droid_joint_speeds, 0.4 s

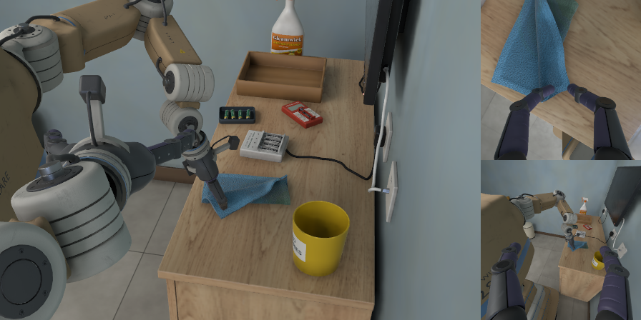R joints 116 41 -87 114 -17 38 -162, 290 10 1283, -23 92 -33, 97 23 -2, 126, tips 0 -74 146, 0 74 147. L joints 89 74 -113 129 -68 -35 -96, 300 441 841, 26 17 -95, 55 -83 0, 20, tips 0 19 146, 0 -18 147. Torso joints 508. Camera 512 -476 1633, -14 79 -59, 98 19 1

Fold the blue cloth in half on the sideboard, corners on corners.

[0.00, 0.00, 0.00, 0.00, 0.00, 0.00, 0.00, 0.00, 0.000, 0.000, 0.000, 0.000, 0.000, 0.000, -0.16, -0.05, -0.09, -0.17, 0.33, -0.08, -0.27, 0.84, 0.000, 0.000, 0.000, 0.000, 0.000, 0.000, 0.001]
